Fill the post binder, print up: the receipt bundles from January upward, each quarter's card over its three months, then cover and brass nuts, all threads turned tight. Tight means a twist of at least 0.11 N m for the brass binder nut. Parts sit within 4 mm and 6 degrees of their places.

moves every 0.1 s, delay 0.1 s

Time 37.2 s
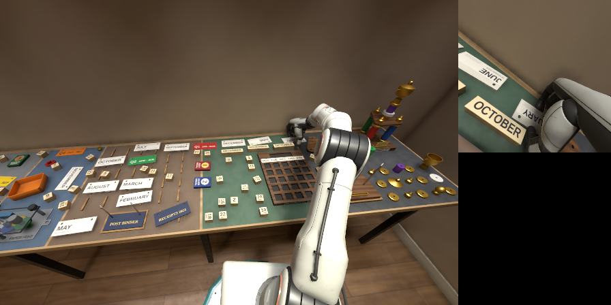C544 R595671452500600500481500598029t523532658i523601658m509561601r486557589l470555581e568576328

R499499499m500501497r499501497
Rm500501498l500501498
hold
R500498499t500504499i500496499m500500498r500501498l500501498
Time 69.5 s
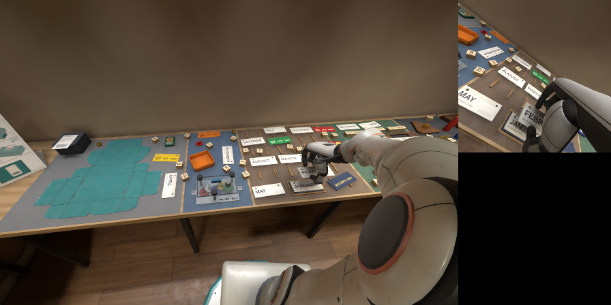C544 R583643367501600499489501599030t523531657i523601658m509564589r486561580l469560573e538535257

R497501500
R499502502
R501504502
R501504501
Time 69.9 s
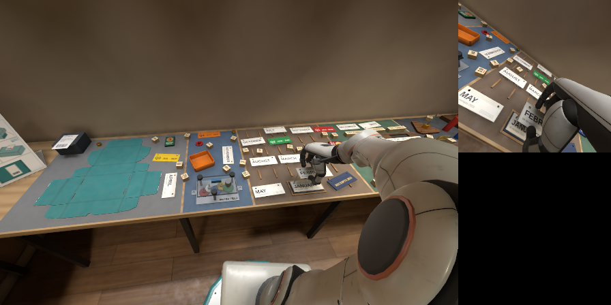C544 R582644367501600499489501599030t523531657i523601658m509564589r486561580l469560573e538535258

R500504500
R500504500
R500504499
R500502499
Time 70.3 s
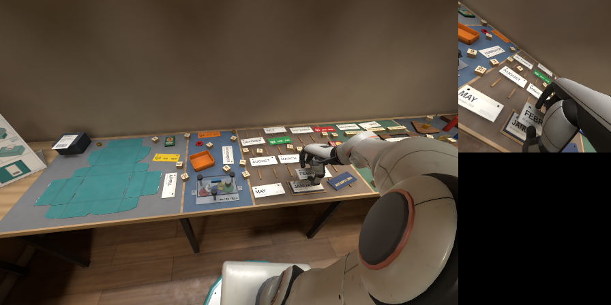C544 R582646368501600499489501599030t523531657i523601658m509564589r486561580l469560573e539535258

hold
hold
R500500500
R500503500
R500505499
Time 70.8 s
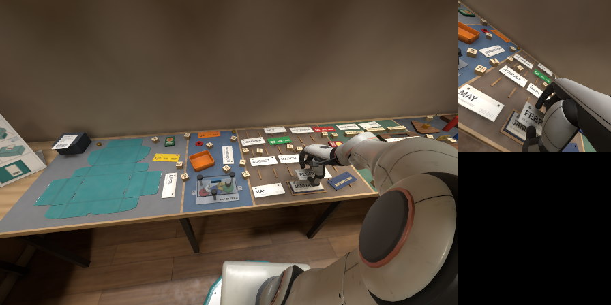C544 R582647368501600499489501599030t523531657i523601658m509564589r486561580l469560573e539535259

R500505499
R500504500
R500503500
hold
